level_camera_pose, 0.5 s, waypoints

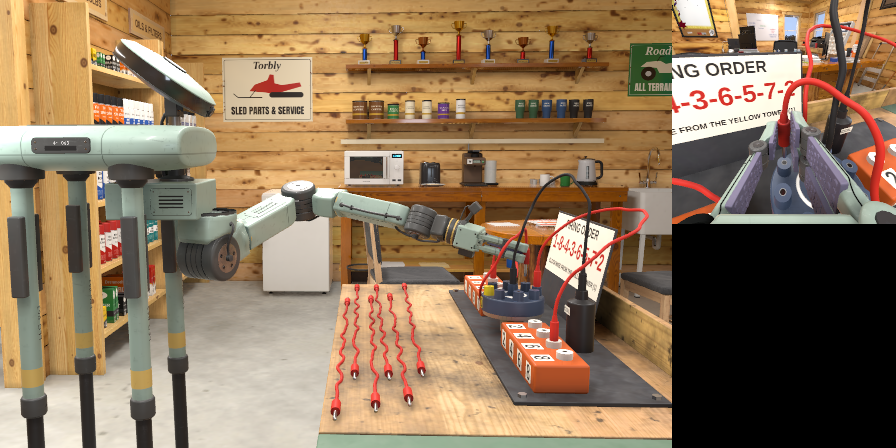R 429 246 1489, 90 24 -37, -38 0 -92, 15. Base. Camera 432, 0 12 99, 100 0 0
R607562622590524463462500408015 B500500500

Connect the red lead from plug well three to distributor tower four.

R608566622590524463462500407000
